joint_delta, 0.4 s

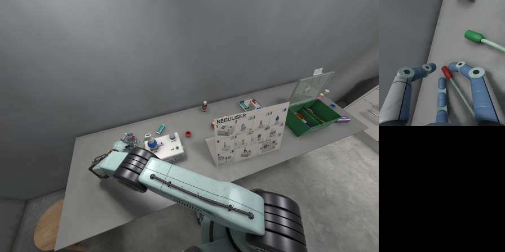R joints -59 78 54 -82 69 -48, 504 481 23, 84 -32 -44, -41 16 -90, 32, tips 0 -22 147, 21 13 147, -21 13 147. Torso joints 290. Base. Camera 42 196 730, 56 -11 -82, -20 -98 0

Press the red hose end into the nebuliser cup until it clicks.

R499501500500500501495t500500500i496497500m503498501 B500500500
